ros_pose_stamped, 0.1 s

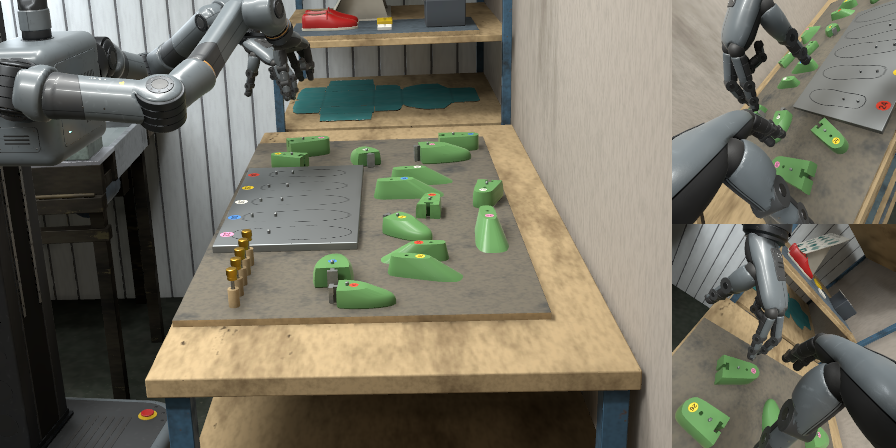R 558 222 213, 17 8 -98, 17 98 11, 96, tips 17 -13 122, 29 106 123, 6 107 125, -13 40 67. L 468 320 170, 0 0 -100, -94 34 0, 96, tips 17 13 122, 29 -106 123, 6 -107 125, -13 -40 67. Base. Camera 1014 -1974 634, -16 93 -32, 99 16 -4
right_pose: {position: {x: 0.5579, y: 0.2222, z: 0.2126}, orientation: {x: 0.092, y: 0.991, z: 0.050, w: 0.082}}
right_gripper: {position: 0.0960}
right_thumb: {thumb_x: 0.0169, thumb_y: -0.0129, thumb_z: 0.1219}
right_index: {index_x: 0.0291, index_y: 0.1060, index_z: 0.1235}
right_middle: {middle_x: 0.0056, middle_y: 0.1070, middle_z: 0.1246}
right_ring: {ring_x: -0.0131, ring_y: 0.0399, ring_z: 0.0670}
left_pose: {position: {x: 0.4681, y: 0.3204, z: 0.1701}, orientation: {x: -0.573, y: 0.819, z: 0.002, w: 0.000}}
left_gripper: {position: 0.0960}
left_thumb: {thumb_x: 0.0169, thumb_y: 0.0130, thumb_z: 0.1219}
left_index: {index_x: 0.0291, index_y: -0.1060, index_z: 0.1235}
left_middle: {middle_x: 0.0056, middle_y: -0.1069, middle_z: 0.1246}
left_ring: {ring_x: -0.0131, ring_y: -0.0405, ring_z: 0.0667}
base: {forward: 0.0000, left: 0.0000, turn_left: 0.000}

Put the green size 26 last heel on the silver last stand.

right_pose: {position: {x: 0.5405, y: 0.2204, z: 0.2030}, orientation: {x: 0.107, y: 0.994, z: 0.015, w: 0.025}}
right_thumb: {thumb_x: 0.0168, thumb_y: -0.0127, thumb_z: 0.1219}
right_index: {index_x: 0.0291, index_y: 0.1059, index_z: 0.1235}
right_ring: {ring_x: -0.0129, ring_y: 0.0399, ring_z: 0.0669}
left_pose: {position: {x: 0.4681, y: 0.3203, z: 0.1701}, orientation: {x: -0.573, y: 0.819, z: 0.002, w: 0.000}}
left_thumb: {thumb_x: 0.0169, thumb_y: 0.0127, thumb_z: 0.1220}
left_ring: {ring_x: -0.0129, ring_y: -0.0405, ring_z: 0.0666}
